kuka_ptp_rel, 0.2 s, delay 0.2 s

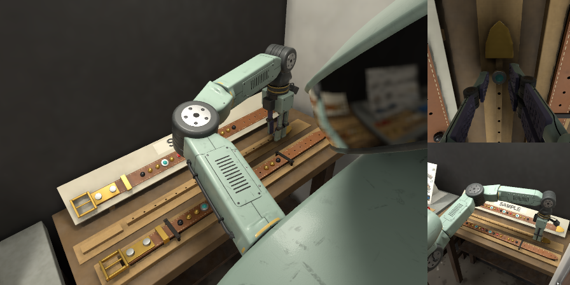R joints 0 107 90 80 73 93 9, 661 -384 22, 0 0 -100, -100 0 0, 30. Torso joints 579. Base. Camera 139 205 576, 67 -44 -60, -60 -80 -8

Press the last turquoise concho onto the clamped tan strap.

GRIP(0.4)
